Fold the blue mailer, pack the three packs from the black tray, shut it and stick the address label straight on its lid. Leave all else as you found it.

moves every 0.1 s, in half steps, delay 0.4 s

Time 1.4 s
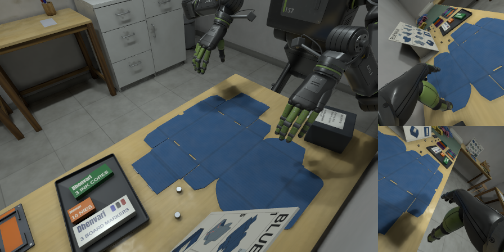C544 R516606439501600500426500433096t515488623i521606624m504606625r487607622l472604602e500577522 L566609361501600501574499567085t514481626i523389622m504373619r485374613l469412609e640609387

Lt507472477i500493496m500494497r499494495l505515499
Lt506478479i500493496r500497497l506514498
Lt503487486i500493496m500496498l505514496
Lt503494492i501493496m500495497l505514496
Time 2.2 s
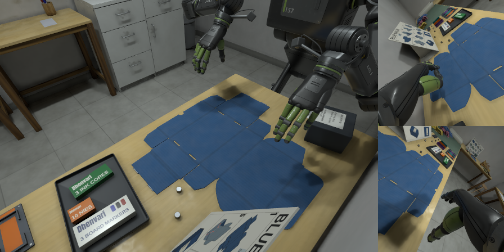C544 R516606439501600500426500433096t515488623i521606624m504606625r487607622l472604602e500577522 L566609361501600501574499567036t528417588i524380617m504351606r482356597l475450608e640609387

L502496502t505500498i500494495l508511492
Lt505500498i501492493l508508492
Lt505500499i501492493l508502495
Lt505500499i501491491l506499497
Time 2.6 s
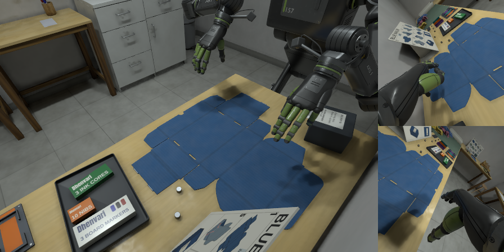C544 R516606439501600500426500433096t515488623i521606624m504606625r487607622l472604602e500577522 L566609361501600501574499567042t534417587i525372612m504347602r482355597l475465600e640609387

Lt505500498i501491491l505499497
Rt500508501i501511495m500512497r499512496l500494503 Lt504499497i501493492l504498498
Rt499517502i502508497m500518495r498517493l499488506 Lt504499497l504498498
Rt499531503i503507497m501518494r497517492l496484507 Lt504499497i500499498l504498498
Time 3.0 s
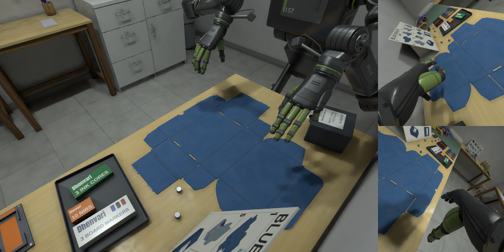C544 R516606439501600500426500433096t515488623i521606624m504606625r487607622l472604602e500577522 L566609361501600501574499567047t540417585i526363604m504347602r482355597l482471593e640609386

Rt499540500i502507496m501518492r497516490l496484506 Lt504499497l504498497
Rt502542494i502507496m500517491r497516489l497483504 Lt504499497
Rt506542486i501508495m500515491r498515488l499483503 Lt504499497l503498497
Rt508539480i501510493m500511493r499512489l502484501 Lt503499497l503498497
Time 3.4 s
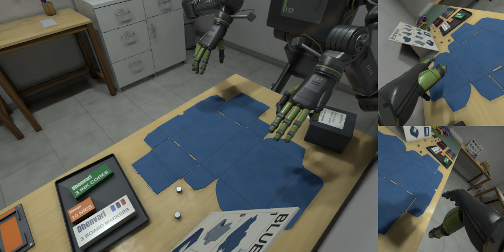C544 R516606439501600500426500433094t514510626i523614621m504624620r485624615l469591609e500577522 L566609361501600501574499567049t546416582i527357597m504347602r482355597l484473588e640609386

Rt508534475i501510493m500508495r499508492l504485500 Lt503498497l503498497
Rt507527474i501511491l506485499 Lt502498497l503498497
Rt505517480i501512490m500505497l506486497 Ll502498497
Ri501511490m500505497l505485497 Ll502498497
